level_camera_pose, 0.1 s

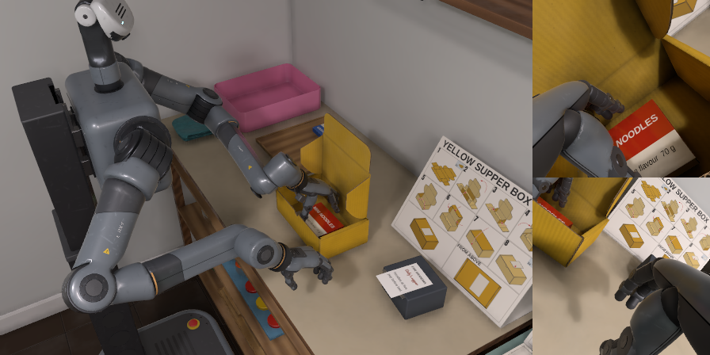R 37 1028 929, 12 99 5, 89 -13 44, 52, tips 17 12 123, 27 81 125, 6 81 124, -16 81 120. L 91 1070 1216, 1 100 0, -89 1 -47, 96, tips 17 11 122, 29 -101 125, 6 -105 125, -18 -106 121. Base. Camera 1123, -4 61 79, 100 6 0
R509757482512599505589487544052t500500500i500500500m500500500r500500500 L523768554501600500411501453096t500500500i500500500m500500500r500500500 B500500500

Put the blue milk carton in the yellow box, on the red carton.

R509757482512599505589487544053i500499501 L523766554501600501411501454094t500494501i500502499m500503499r500505500
